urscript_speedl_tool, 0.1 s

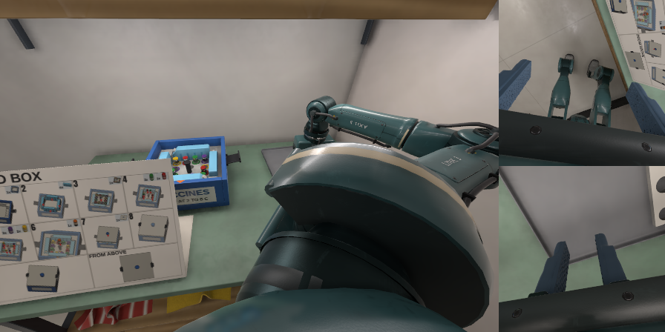R 198 393 493, 1 100 1, 100 -1 6, 31. L -431 119 51, 0 100 0, 51 0 86, 110. Base. Head -59 38. Camera 1308, 0 61 79, 100 0 0

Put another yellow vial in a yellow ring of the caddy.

speedl(in_tool([-0.020, 0.234, 0.048, 0.00, 0.00, 0.00]), a=5) # right
rq_move(183) # right
speedl(in_tool([0.000, 0.000, 0.000, 0.00, 0.00, 0.00]), a=5) # left
rq_move(0) # left
set_base([0.000, 0.000, 0.00])
set_head([0.00, 0.00])
